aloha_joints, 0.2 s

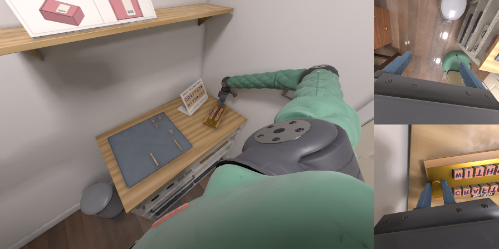R joints 42 81 -70 81 87 -61 152, 602 -816 48, 0 0 -100, -46 89 0, 24. L joints -8 84 2 128 81 -88 38, 522 505 285, 0 0 -100, 0 -100 0, 110. Torso joints 828. Base. Head -38 49. Camera 119 -50 783, 51 -40 -76, -62 -78 0
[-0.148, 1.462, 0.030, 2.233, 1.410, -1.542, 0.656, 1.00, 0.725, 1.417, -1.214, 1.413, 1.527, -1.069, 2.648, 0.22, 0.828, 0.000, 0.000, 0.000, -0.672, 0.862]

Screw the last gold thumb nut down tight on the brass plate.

[-0.147, 1.462, 0.030, 2.233, 1.411, -1.543, 0.656, 1.00, 0.747, 1.418, -1.238, 1.413, 1.530, -1.068, 2.762, 0.16, 0.827, 0.000, 0.000, 0.000, -0.670, 0.862]
